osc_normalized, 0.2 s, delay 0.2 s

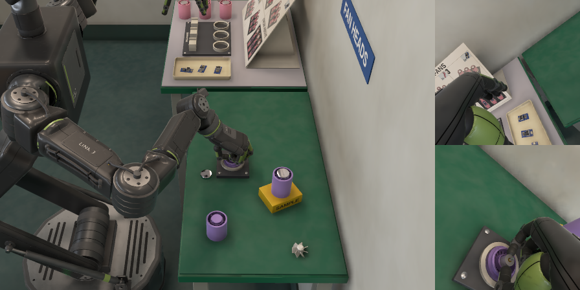R 513 -122 22, -1 0 -100, 100 -6 0, 8, tips 18 30 105, 18 61 107, 6 45 64, -10 43 58, -22 41 52. L 382 269 272, 0 0 -100, -100 0 0, 96, tips 15 12 123, 21 -106 124, 4 -106 125, -13 -107 122, -28 -104 102. Camera 446 -1043 952, 2 73 -69, 100 -3 0

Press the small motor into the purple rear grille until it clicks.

[0.000, 0.006, 0.028, 0.000, 0.000, 0.000, 0.69, -0.004, -0.006, -0.003, 0.000, 0.007, 0.000, 0.000, 0.000, 0.007, 0.000, 0.000, 0.000, 0.000, 0.000, 0.000, 0.000, 0.000, 0.000, 0.000, 0.000, 0.000, -1.00, 0.000, 0.000, 0.000, 0.000, 0.000, 0.000, 0.000, 0.000, 0.000, 0.000, 0.000, 0.000, 0.000, 0.000, 0.000]
